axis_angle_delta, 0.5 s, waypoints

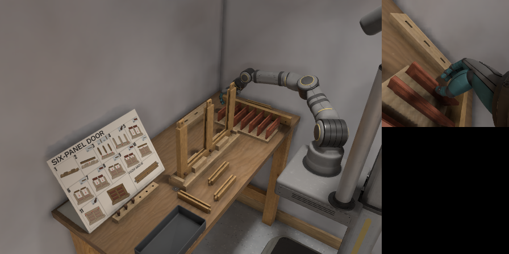R 639 -220 88, 0 0 -100, 100 0 0, 23, tips 13 22 104, 17 57 105, 3 59 105. Base. Camera -109 1132 979, 49 -67 -56, -81 -59 0

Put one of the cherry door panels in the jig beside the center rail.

position: -0.1 -0.1 -1.8; gripper: 2.2; thumb: 0.0 0.0 0.0; index: 0.0 0.0 0.0; middle: 0.0 -0.2 0.0
base: 0.0 0.0 0.0
